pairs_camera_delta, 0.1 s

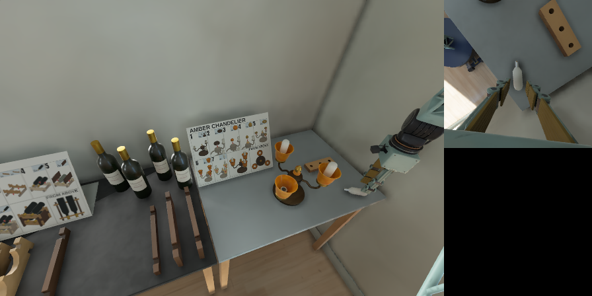R 664 165 839, -1 72 69, 42 -63 66, 48. Base. Camera 780, 0 -72 -69

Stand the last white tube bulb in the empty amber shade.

position x=+6 y=+9 z=+5 rotation rx=+0.0 ry=-6.5 rz=-7.6 | base forward=+0 left=+0 turn_left=+0.0
